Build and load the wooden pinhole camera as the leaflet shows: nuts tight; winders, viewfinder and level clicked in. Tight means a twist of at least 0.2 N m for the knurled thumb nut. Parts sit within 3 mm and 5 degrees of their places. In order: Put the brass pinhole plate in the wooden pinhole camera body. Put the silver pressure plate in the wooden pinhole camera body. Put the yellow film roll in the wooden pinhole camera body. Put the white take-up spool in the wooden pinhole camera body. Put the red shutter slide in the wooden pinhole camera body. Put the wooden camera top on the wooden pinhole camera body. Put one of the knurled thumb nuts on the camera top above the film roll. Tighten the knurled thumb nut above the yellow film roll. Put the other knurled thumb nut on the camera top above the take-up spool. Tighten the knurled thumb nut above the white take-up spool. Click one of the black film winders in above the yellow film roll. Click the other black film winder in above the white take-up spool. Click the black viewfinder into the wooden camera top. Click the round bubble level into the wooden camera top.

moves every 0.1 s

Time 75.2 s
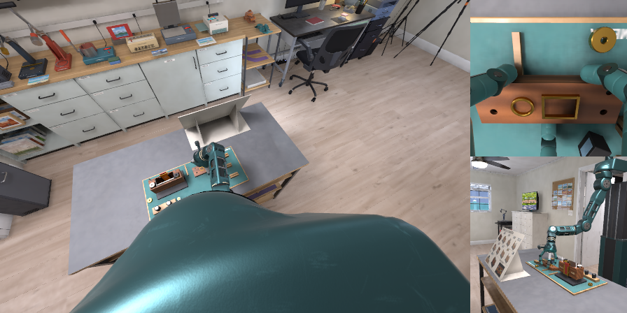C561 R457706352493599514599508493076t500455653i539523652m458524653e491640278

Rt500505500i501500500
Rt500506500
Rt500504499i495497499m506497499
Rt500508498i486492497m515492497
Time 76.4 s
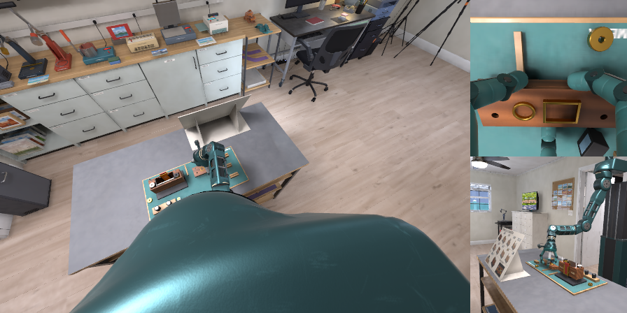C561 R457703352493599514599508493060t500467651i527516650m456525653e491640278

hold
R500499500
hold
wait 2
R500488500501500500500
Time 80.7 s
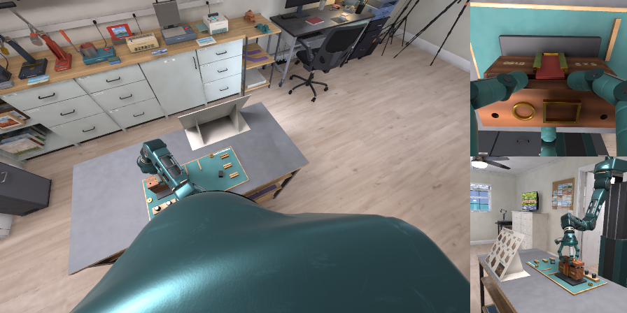C561 R408682327501600497600499496060t500467651i527516650m456525653e468634278

R500505500
R501505500
R501506500
R500506500
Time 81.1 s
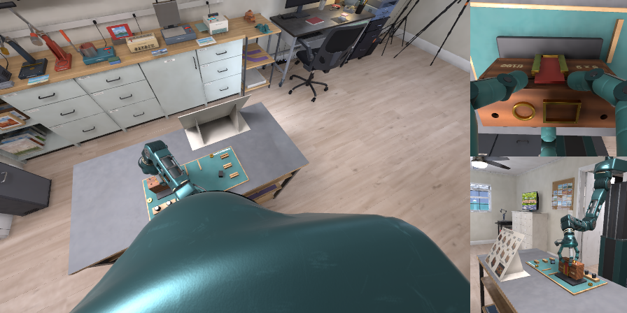C561 R409685327501600497600499496060t500467651i527516650m456525653e468635278

R500504500
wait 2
Rt500504499i493496498m521488496
R500501500t500494501i504502501m512493498
Rt500483502i516509502m501499500
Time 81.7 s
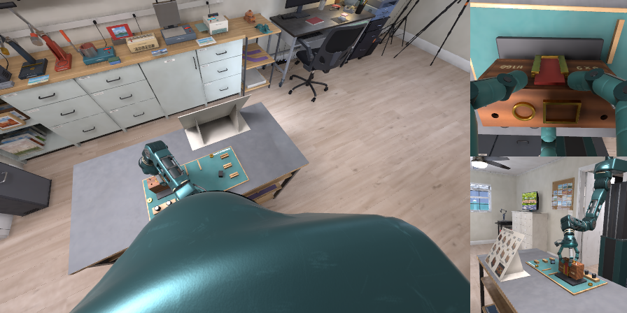C561 R408685327501600497600499496062t500466651i528516650m456526653e468635278

Rt500480502i519511502m497502500
Rt500482501i519511501
Rt500492500i510506500m496502500
Rt500498500i503502500m499501500
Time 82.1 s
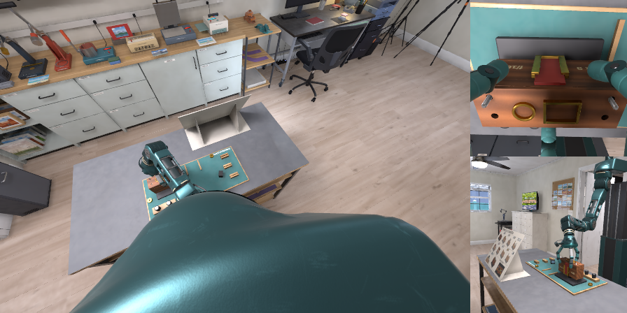C561 R408685327501600497600499496093t500444653i548528652m453527653e468635278

Rt500501500
hold
hold
R501488500502500501500
R503477502504502503500
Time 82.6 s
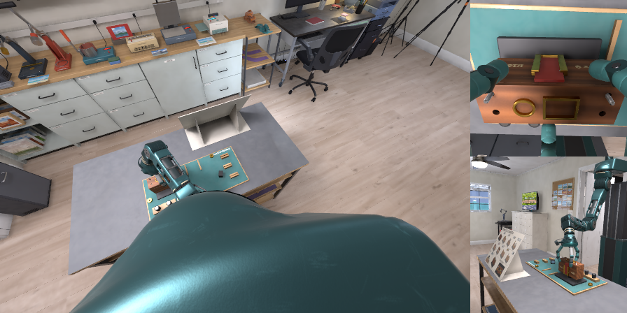C561 R409682327500600499600500496093t500445653i548527652m453527653e469635278

R509471510510505510500
R517472518515507516500t500503500i497498500m502499500
R527476526519509518500t500508500i493496500m507496500
R533481532520511517500t500512500i489494500m510494500
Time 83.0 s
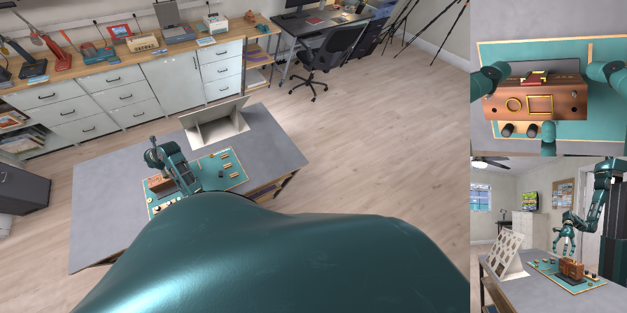C561 R416671336480596521596523487084t500450653i544525652m456525653e478641271

R537487536518511513500t500512500i490494500m510494500
R540492537515511509500t500512500i490494500m510494500
R542497537510511504500t500512500i490494500m510494500
R543501535504511501500t500513500i490494500m511494500
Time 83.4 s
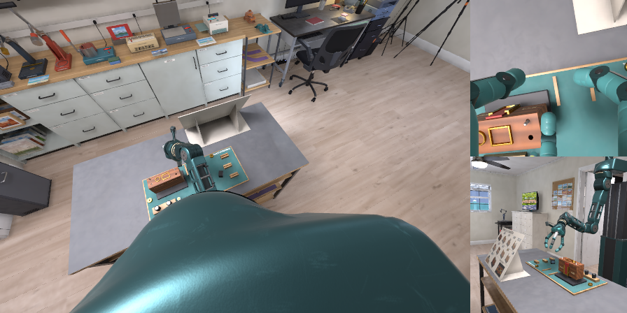C561 R432668352475587542590537478055t500466653i531518652m468518653e487644266

R544506534498511497500t500506500i490494500m510494500
R544511531493510495500t500506500i496498500m505497500
R543519528487510493500i496498500m504498500
R541527525483510492500t500506498i496498498m505497498
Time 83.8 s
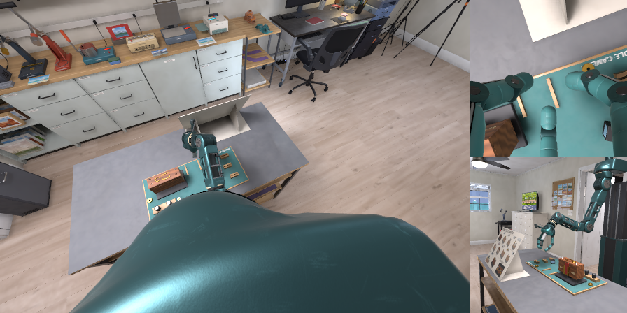C561 R450674364486594533588526461039t500473653i524514652m476514653e489641274

R536535521480509492500t500501500i498499500m502499500
R531541517479508493500
R523544512482507494500
R516544508486505495500
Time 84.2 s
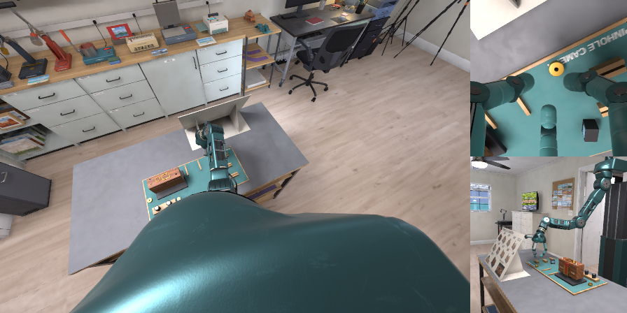C561 R462692370498600507585505447036t500474653i523513652m477513653e489634290

R508537503491503497500
R503525501495502499500
R501513499
R500504500
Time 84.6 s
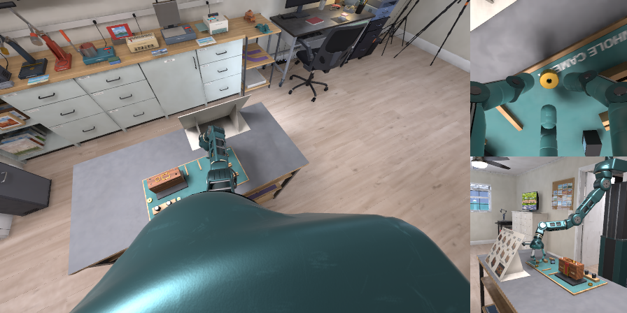C561 R464701370500600500584500445036t500474653i523513652m477513653e489628297

hold
hold
R500507500
R501514500
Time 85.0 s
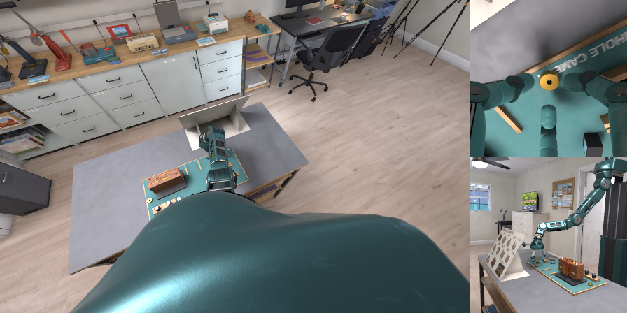C561 R464703370500600500584500445036t500474653i523513652m477513653e489628297

R501516500
R500513501t500503500i498499500m503498500
R500508501t500506500i496498500m505497500
R500504500i496498500
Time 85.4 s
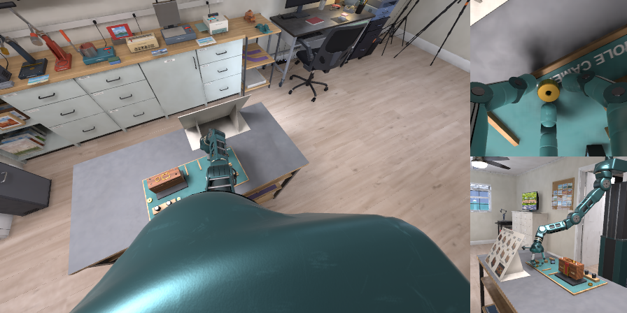C561 R464707371500600500584500445030t500478653i521512652m480511653e488626300

Rt500506500i496498500m505497500
Rt500506500i496498500m505497500
Rt500506500i496498500m505497500
Rt500500499i496497500m501500499
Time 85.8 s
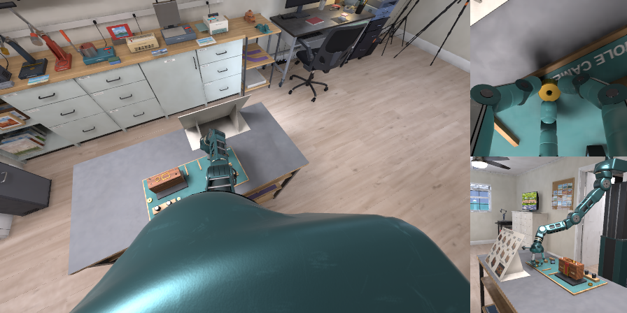C561 R464707371500600500584500445022t500482654i517510653m483510654e488626300

Ri495497500
R500500499t500506498i496498498m507496497
R499496500t500511497i493496496m511493495
R499491500t500510497i494497496
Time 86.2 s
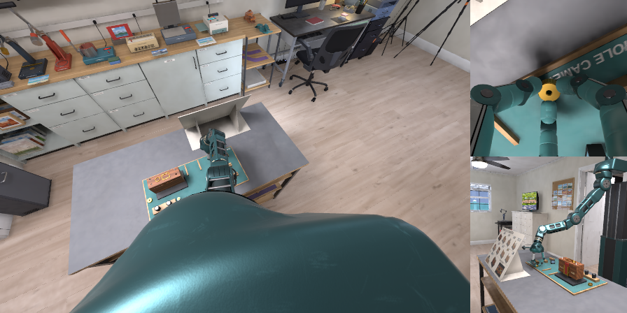C561 R464706371500600500584500445019t500483653i516509652m484509653e488627299

R500490500t500509496i492495496m511493495
R501492499
R501495500t500503499
R500498500t500495503i505503503m494503504
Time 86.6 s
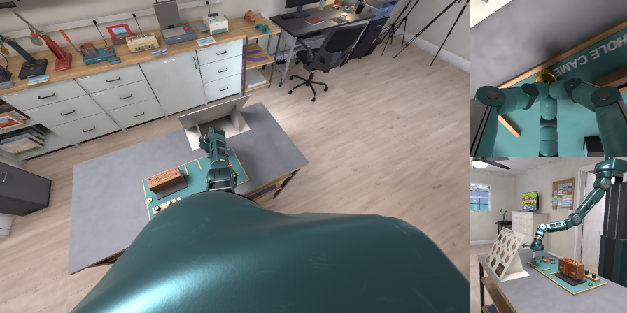C561 R464704371500600500584500445001t500491650i509505649m493504649e489628298

Rt500499503i502501504m498501504
Rt500500502
Rt500504501i497499501m503498501
Rt500505500i495497500m505497500
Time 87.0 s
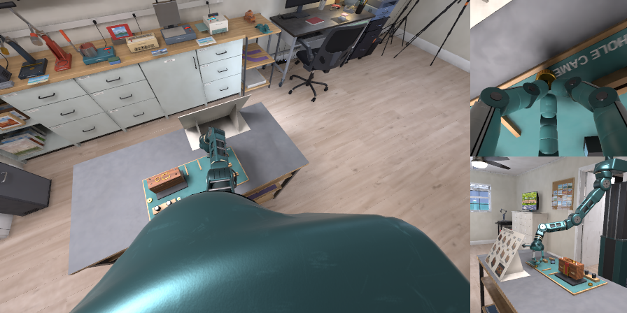C561 R464704370500600500584500445004t500491653i510506653m491505653e489628298

R500497500t500505500i495497500m505497500
R500491500500498500500i495497500
R500489500500496500500t500495499i502501499m497502499
R500494500500494500500t500489499i508504498m492505498
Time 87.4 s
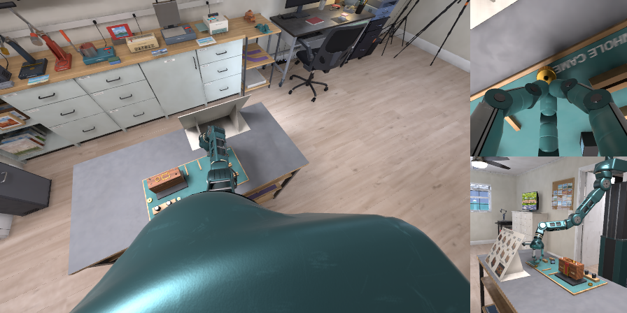C561 R464701370500600500586500448003t500490653i508505653m492505653e489628297

R500500500500494500500t500486500i512507499m487507499
Rt500486500i513508500m486508500
R500501500t500491500
Rm495503500
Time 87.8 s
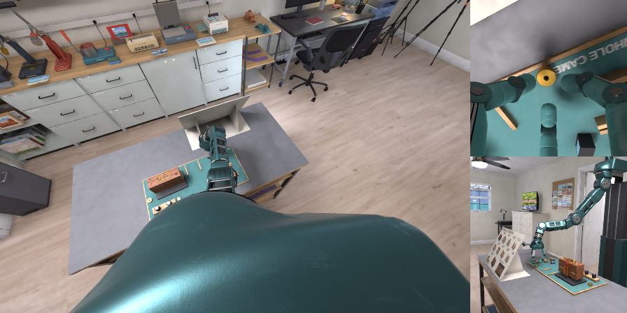C561 R464701370500600500588500452033t500475653i521512652m478513653e489628298

hold
R499502500500501500500
R498507502500504499500
R498511503500507499500
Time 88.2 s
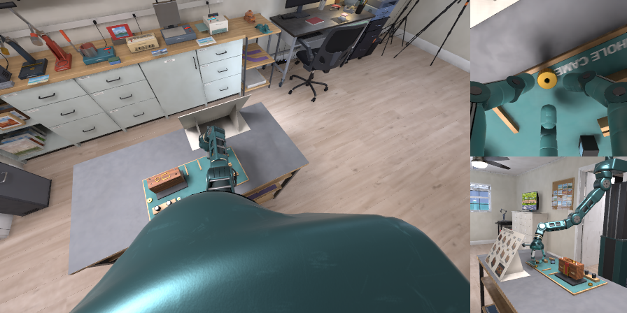C561 R463703371500600500586500449036t500474653i522513652m477513653e488627299

R499515503499506500500
R500515501500503500500t500505500i496498500m504498500
R500509501t500506500
R499504500i496498500m504497500
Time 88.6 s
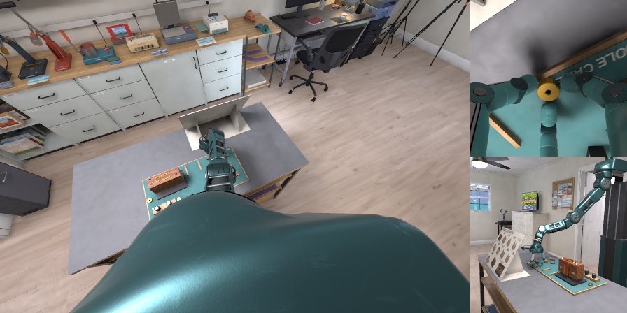C561 R463708371501600500584500445028t500479653i520511653m480511653e488625301

Rt500506500i496497500m505497500
Rt500506500i496497500
Rt500506500i496497500m505497500
Rt500502499i499499499m502499499
Rt500505497i495497497m506496497
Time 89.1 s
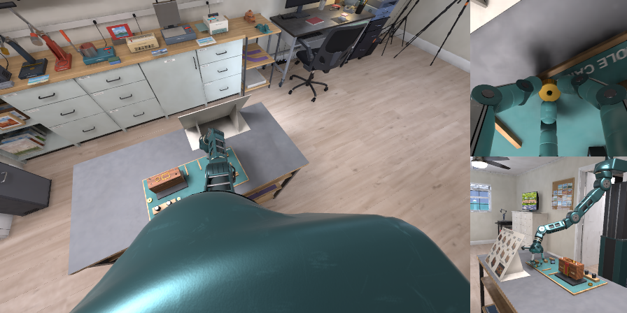C561 R463707372500600500584500445022t500482653i517510653m483510653e488625302

R501499500t500509495i490494494m511494494
R500495500t500511494i487493493m514492492
R500491500t500511495
R500490499i488493494m513493493
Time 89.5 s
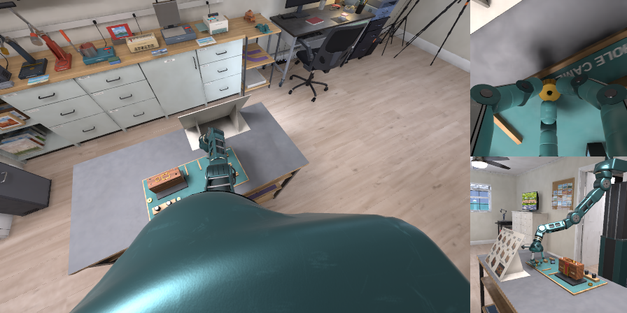C561 R463705371500600500584500445019t500484652i516509652m484509652e488626300

R500492499t500510496
R500495500
hold
hold
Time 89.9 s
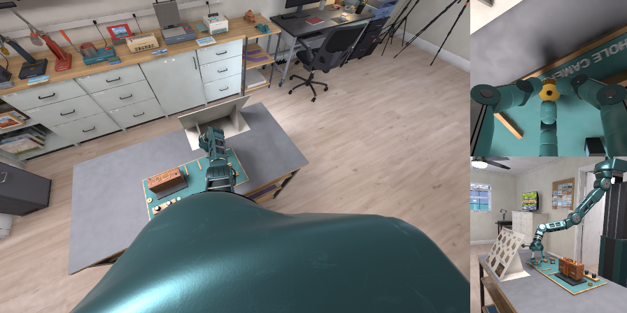C561 R463704372500600500584500445019t500484653i515509652m484509652e488627299

R499489500501499501500
R498476499504497501500
R495463496509494502500
R490456491513492503500
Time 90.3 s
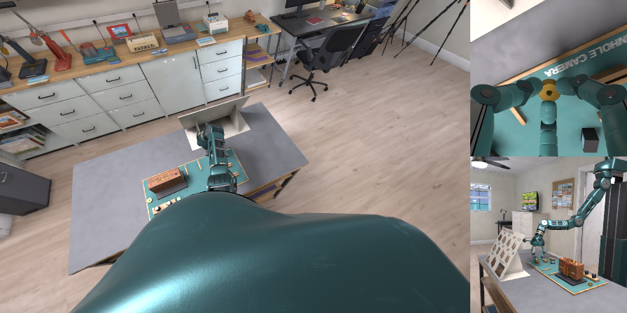C561 R462693371498600509587506451019t500484653i515509652m484509652e489631293

R483454486518489504500
R476455482522486505500
R469462477522483505500
R464469473521481504500
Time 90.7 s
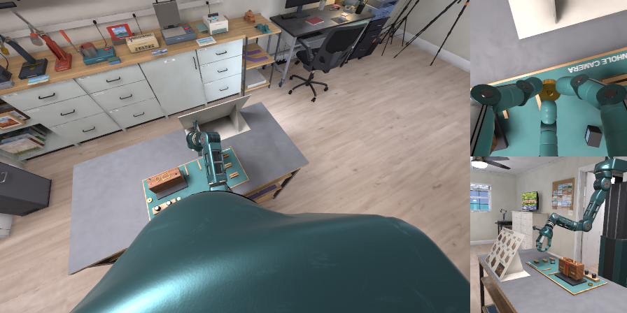C561 R451675364487592536594524474019t500484653i515509652m484509652e490640278

R460480468515479502500
R459488465509478500500
R460495464500478496500
R462498464493478491500
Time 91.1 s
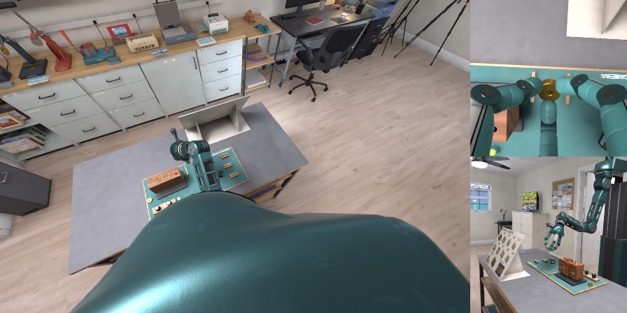C561 R435671349477589539597522506019t500484653i515509652m484509652e488643269

R466499468486479488500
R472500472482481485500i489494495
R479501478480484484500
R484501483481486485500
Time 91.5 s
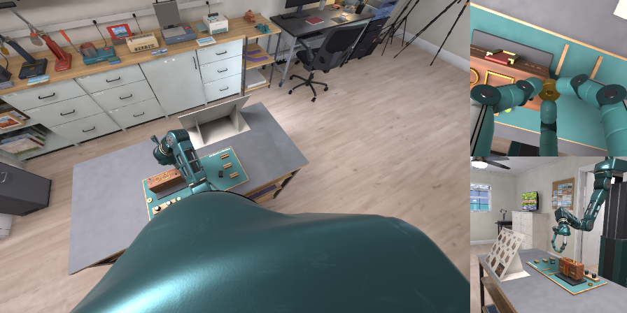C561 R424671337491599512596506527019t500484653i515509652m484509652e479638279

R490500489485489488500
R495499493490492492500
R498500497495495496500
R499500499498498499500
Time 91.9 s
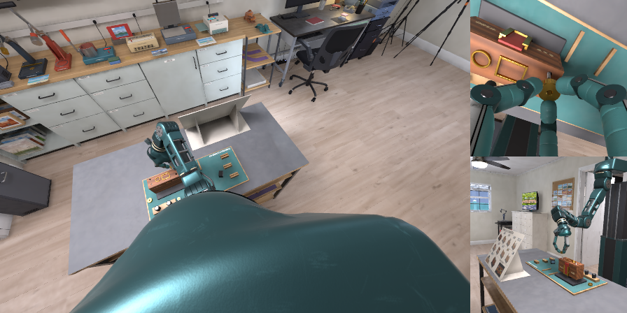C561 R423671334501600499593500537019t500484653i515509652m484509652e472632287

hold
hold
R500506500
R500513500501500501500
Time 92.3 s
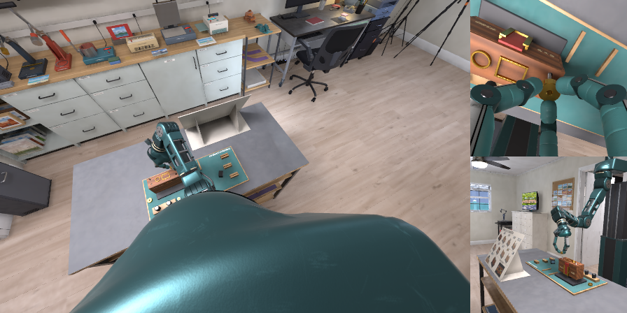C561 R422673334500600499593500537019t500484653i515509652m484509652e472631287

R501515500
R501512500
R500508500
R500507500
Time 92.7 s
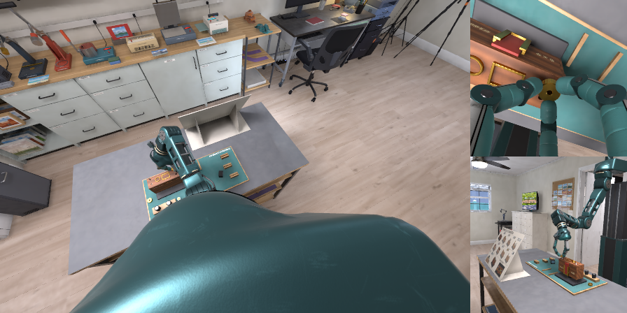C561 R422678334500600500593501537019t500484653i515509652m484509652e472633286

R500507501
R500507501
R500504501
Rt500507497i496498499m506495498
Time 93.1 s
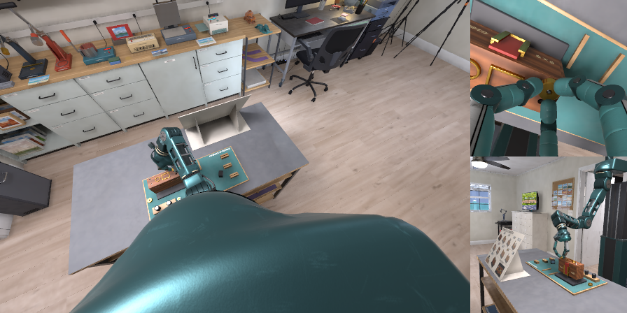C560 R422679335499600500593501537016t500484652i514508651m485509651e472633286

Rt500506497i498499499m505496498
R501503500500500499500
Rm505495497
Ri497498499m505495497
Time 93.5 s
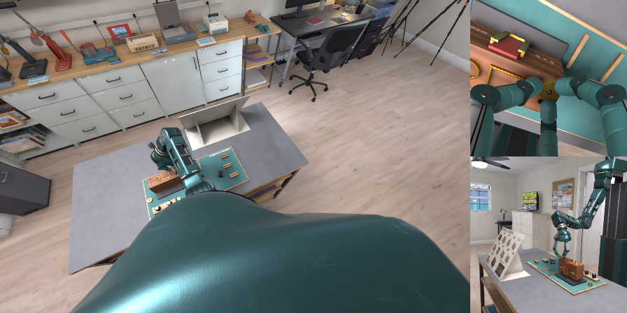C561 R422679335500600500593500537017t500484652i514508651m485509652e473633286

R501503501500502500500t500505498i497498499m504496498
R501504501500508500500t500502500i499499500m501499500
R501504501500516500500t500501500i499500500m500500501
R501505500500529500500t500501500m501500500
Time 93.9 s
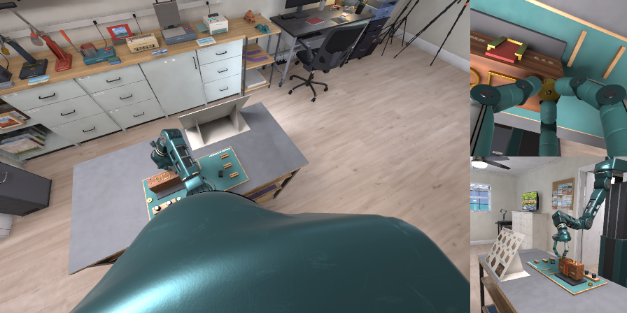C560 R422679335500600500598500522019t500482653i514508651m483510653e473634284

R501505500500540499500t500501499
R500504500499546499500
R500504500500546500500t500499499i502501500m499500500
R500504500500537500500t500496499i505503500m497502499
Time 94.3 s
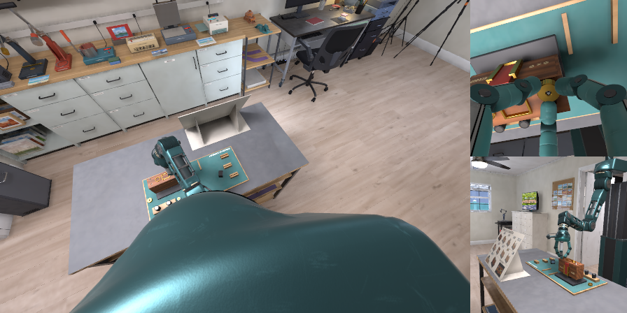C560 R422680335500600500592500461021t500481653i515509651m482510652e475638277

R500503499500524500500t500496499i506503500m496502499
R499501500501504500500
R499500500501487500500t500498500i501500500m499501500
R500500500500469500500i500500501m501500501
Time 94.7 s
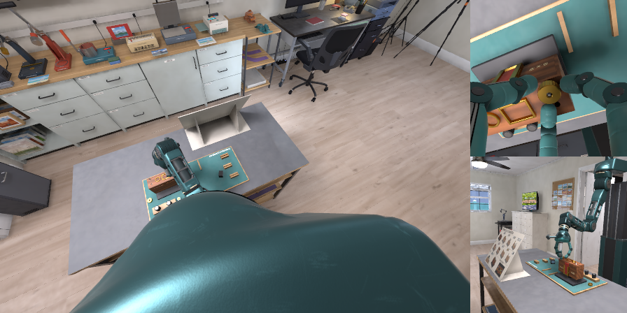C561 R423680334500600500593500462029t500477652i520511651m479512651e476639275

R501500500500455500500
R501500500500446500500
R500500501499443501500
R499499501499444501500
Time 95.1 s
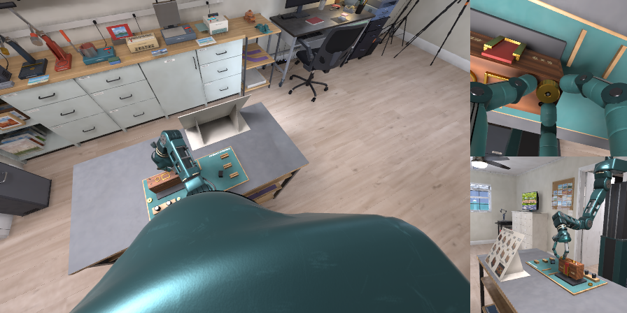C561 R423681334500600500593500536029t500477652i519511652m480511652e473634283

R499499501499448500500t500502500i498499500m502499500
R500499500500460500500t500504500i496498500m504498500
R500499500500474500500
R500500500500495500500t500499500i499500500m501499500
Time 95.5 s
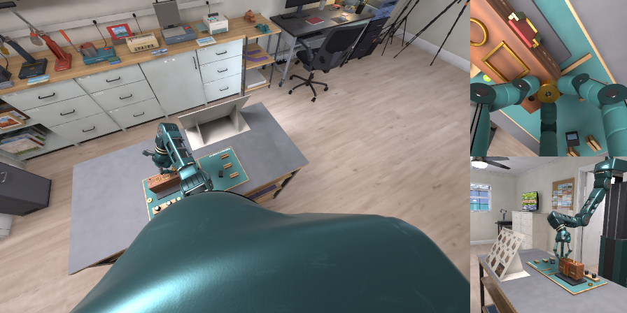C561 R423680334500600500564500576023t500480652i517510652m483510653e469627291

R500500500500513500500t500502499i496498498m504497498
R500501500500532500500t500503499i495497498m506496497
R500500500500545500500t500503499i496498498m505497497
R500500500500554500500
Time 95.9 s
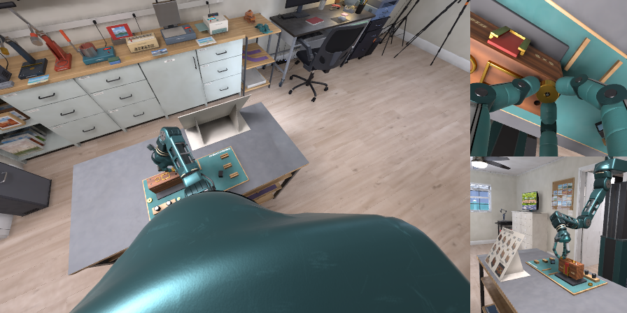C561 R423680334500600500593500537021t500480652i515509652m483510652e472632286

R500500499500557500500t500503499i496498498m506496497
R499500499500556500500t500504499i495497498m507496497
R499500500501552500500i496498498m506497497
R499500500501540500500t500501499i499499499m502499499
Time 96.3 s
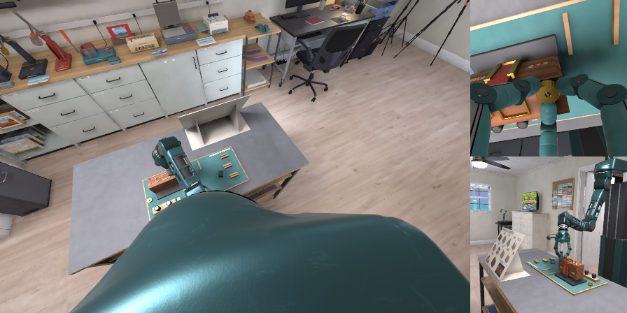C561 R423680334500600499593500463021t500481652i515509651m483510652e475638277

R499499500501526500500t500499500i501500500m499500500
R499500500500505500500t500498500m499501500
R499500500500487500500t500498500
R500500500500468500500t500499500
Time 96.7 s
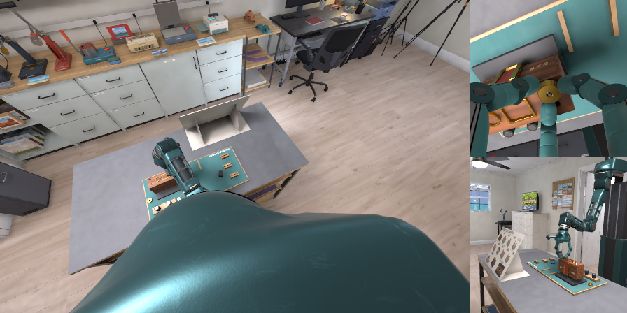C561 R422680334500600500593500462025t500479652i517510652m482511652e476639275

R501500500500455500500i500500499
R501500500500446500500
R500500500500444500500
R499500501499444500500
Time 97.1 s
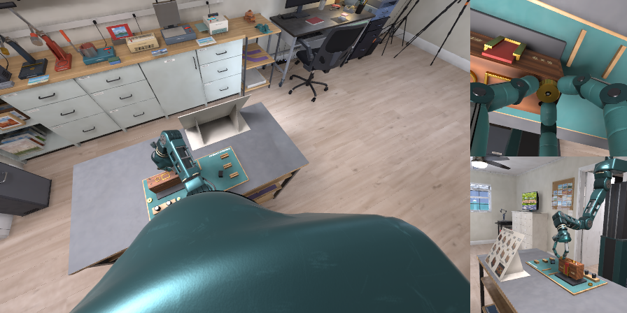C561 R423680334500600501593499536025t500479652i517510651m482511652e473634283

R499500501499448500500t500501501i500500501m502499500
R500499501499460501500t500500501
R500500500499475501500t500503499i496498499m506497498
R500500500500494500500t500507497i491495496m510494495
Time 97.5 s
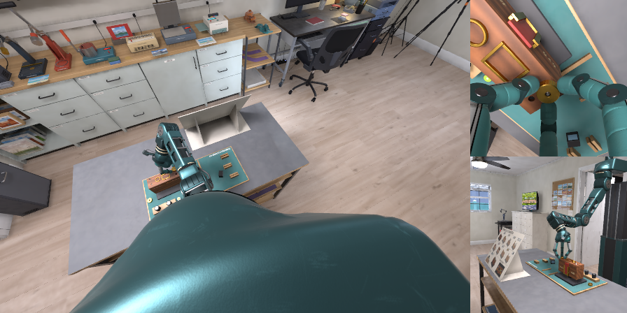C561 R423680334500600499565501576022t500480652i516509651m483510652e469627291

R500500500500512500500t500505497i494497497m507496496
R500500500500532500500t500503499
R500499500500546499500t500503499
R500499500500554499500i496498498
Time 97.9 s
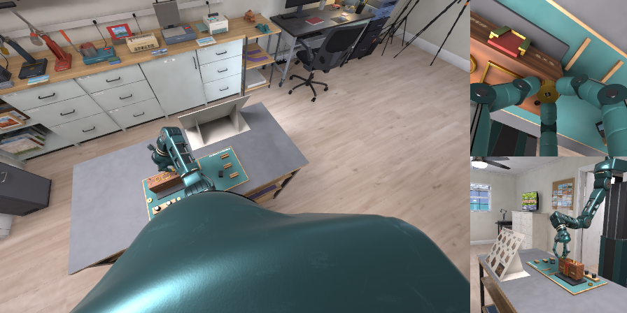C561 R423681334501600499593499537021t500481652i515509651m483510652e472632287

R500499500501557500500t500504498i495497498m507496497
R500499500501556500500t500505498i494497497m509495496
R499499500501552500500t500504498i495497498m507496497
R499499500501540501500t500501500i498499499m502499499
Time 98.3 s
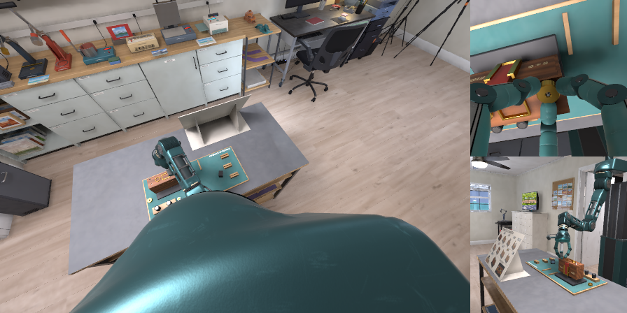C561 R423681335501600499593499463021t500482651i516509651m483510652e475638277

R499499500501526501500t500499500i501500500m499500500
R499500500500506500500t500498501i501501500m499501500
R500500500500487499500t500498500
R501500500500468499500
